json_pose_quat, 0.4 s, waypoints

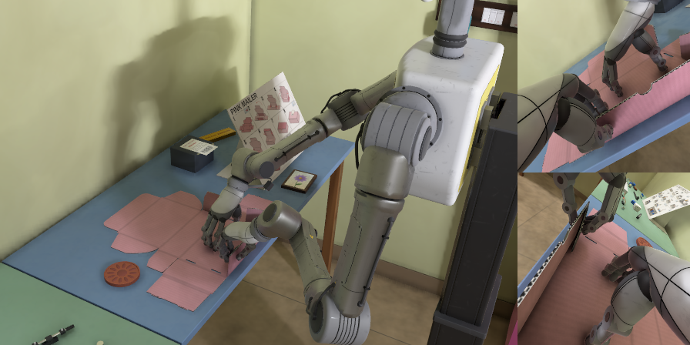R 567 1 16, 2 1 -100, 17 99 1, 95, tips 9 -6 134, 25 106 136, 7 105 134, -11 108 131. L 476 99 51, 15 -5 -99, -99 -2 -14, 5, tips 18 -43 131, 25 -66 134, 6 -64 134, -11 -64 131. Base. Camera -143 1184 1051, 39 -77 -51, -88 -48 3
{"right": {"position": [0.567, 0.001, 0.016], "rotation": [0.008, 0.084, 0.996, 0.005], "gripper": 0.095, "thumb": [0.009, -0.006, 0.134], "index": [0.025, 0.106, 0.136], "middle": [0.007, 0.105, 0.134], "ring": [-0.011, 0.108, 0.131]}, "left": {"position": [0.476, 0.099, 0.051], "rotation": [0.035, -0.709, 0.701, -0.068], "gripper": 0.005, "thumb": [0.018, -0.043, 0.131], "index": [0.025, -0.066, 0.134], "middle": [0.006, -0.064, 0.134], "ring": [-0.011, -0.064, 0.131]}, "base": [0.000, 0.000, 0.000]}

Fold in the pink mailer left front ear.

{"right": {"position": [0.565, -0.002, 0.001], "rotation": [0.001, 0.086, 0.996, -0.018], "thumb": [0.009, -0.004, 0.134], "index": [0.025, 0.107, 0.136], "middle": [0.006, 0.107, 0.136]}, "left": {"position": [0.479, 0.098, 0.050], "rotation": [0.033, -0.709, 0.701, -0.067], "gripper": 0.012, "thumb": [0.017, -0.039, 0.131], "index": [0.025, -0.072, 0.134], "middle": [0.006, -0.069, 0.134], "ring": [-0.011, -0.071, 0.131]}}
